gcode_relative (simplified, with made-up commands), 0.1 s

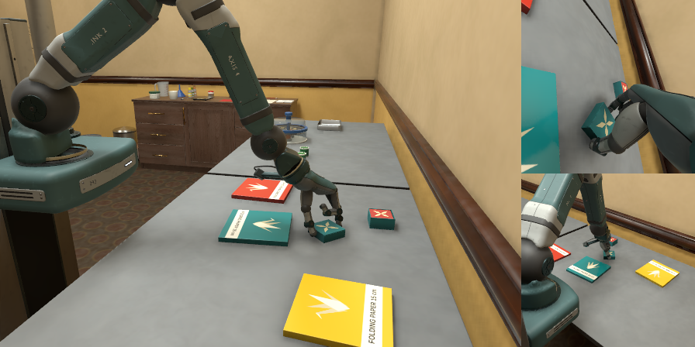R 608 133 800, 24 -27 -93, 78 63 2, 38, tips 15 10 124, 16 82 126, 6 44 72. Camera 598 -638 1175, -17 93 -31, 98 18 0

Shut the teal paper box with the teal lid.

G91 G1 X-0.1 Y-0.6 Z-0.3 A0.9 B0.7 C-1.0 S35.2
